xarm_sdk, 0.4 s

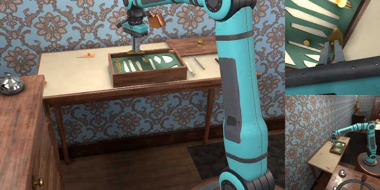R 774 12 93, 0 1 -100, 97 25 0, 11. Camera -411 651 688, 74 -42 -53, -50 -87 -2
arm.set_servo_cartesian([773.8, 12.1, 92.9, 179.8, -0.4, 104.8])
arm.set_gripper_position(85)

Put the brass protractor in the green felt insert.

arm.set_servo_cartesian([734.6, -54.1, 89.0, 180.3, 0.0, 63.0])
arm.set_gripper_position(63)
